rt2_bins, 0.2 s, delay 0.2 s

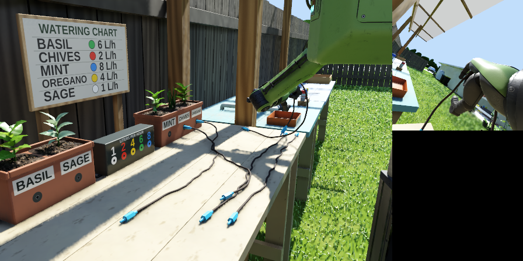R 55 -756 157, -53 -63 -56, -43 -37 82, 35, tips 15 14 110, 15 84 117, 6 44 74, -10 40 66. Base. Camera 221 553 370, 18 -95 -26, -98 -18 0

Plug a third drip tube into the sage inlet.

0 146 146 123 149 137 144 173 128 130 125 128 128 129 128 128 129 128 128 129 128 128 128
